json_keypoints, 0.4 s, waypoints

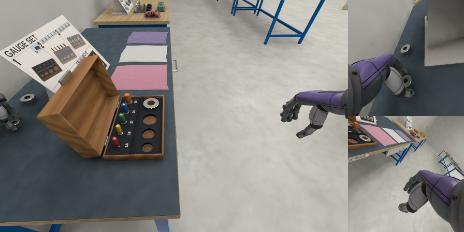R 456 -325 964, 0 0 -100, 99 17 0, 41, tips 15 19 125, 21 75 125, 4 74 126, -12 75 122. L 575 607 842, 0 0 -100, -83 -56 0, 50, tips 15 -14 125, 21 -79 125, 4 -80 125, -12 -80 122. Base. Head 0 46. Camera 175 0 1288, 70 0 -72, 0 -100 0
{"right": {"points": [455.8, -324.2, 1083.6, 426.2, -329.6, 963.5, 485.8, -319.5, 963.6], "thumb": [14.8, 18.8, 124.8], "index": [20.8, 74.6, 125.5], "middle": [4.4, 74.1, 125.6], "ring": [-12.4, 75.1, 121.9]}, "left": {"points": [575.3, 607.2, 962.3, 546.1, 587.6, 842.3, 604.5, 626.8, 842.3], "thumb": [15.3, -14.2, 124.5], "index": [21.2, -79.1, 125.4], "middle": [4.4, -80.0, 125.1], "ring": [-12.3, -79.7, 121.8]}, "base": [0.0, 0.0, 0.000], "head": [0.001, 0.799]}

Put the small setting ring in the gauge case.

{"right": {"points": [456.0, -324.1, 1083.8, 426.4, -329.5, 963.7, 486.2, -319.4, 963.8], "thumb": [14.7, 18.9, 124.8], "middle": [4.4, 74.0, 125.6]}, "left": {"points": [575.3, 607.2, 962.4, 551.8, 591.4, 842.4, 598.9, 623.0, 842.4], "thumb": [15.3, -19.9, 124.5], "index": [21.2, -71.2, 125.4], "middle": [4.4, -71.9, 125.1], "ring": [-12.2, -71.8, 121.8]}, "base": [0.0, -0.3, 0.000], "head": [0.001, 0.797]}
